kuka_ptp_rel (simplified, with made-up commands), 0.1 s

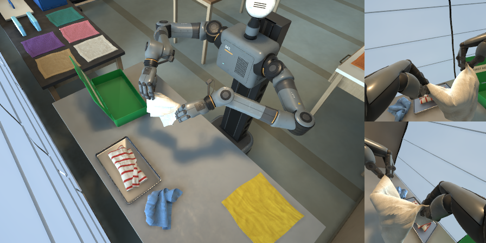R joints 66 63 -47 111 70 -52 39, 641 -61 315, 17 31 -93, 83 46 31, 0, tips 15 39 124, 24 49 124, 6 50 125, -13 48 121. L joints 47 72 -42 129 36 -48 88, 607 95 309, 36 -51 -78, -92 -4 -39, 0, tips 14 -41 124, 24 -48 124, 6 -49 125, -13 -48 120. Torso joints 631. Base. Camera 1023 589 1106, -40 -45 -80, -77 64 3

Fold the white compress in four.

R: PTP_REL {A1 -0.77, A2 -0.04, A3 0.01, A4 0.58, A5 -1.30, A6 -0.39, A7 3.64}
L: PTP_REL {A1 2.95, A2 -1.03, A3 -1.29, A4 -0.07, A5 -1.34, A6 -4.32, A7 -0.95}
